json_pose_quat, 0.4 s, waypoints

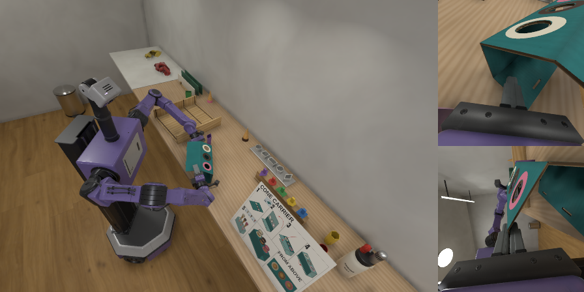R 444 47 128, -39 92 -2, 9 2 -100, 6. L 465 259 21, 51 -55 -66, -74 -68 -1, 0. Base. Camera 565 -686 1065, 0 70 -71, 100 7 7
{"right": {"position": [0.444, 0.047, 0.128], "rotation": [0.691, -0.693, -0.174, 0.108], "gripper": 0.006}, "left": {"position": [0.465, 0.259, 0.021], "rotation": [0.163, 0.833, -0.367, 0.381], "gripper": 0.000}, "base": [0.000, 0.000, 0.000]}

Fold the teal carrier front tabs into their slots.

{"right": {"position": [0.441, 0.047, 0.109], "rotation": [0.667, -0.685, -0.294, -0.019], "gripper": 0.000}, "left": {"position": [0.464, 0.259, 0.016], "rotation": [0.163, 0.836, -0.366, 0.375]}}
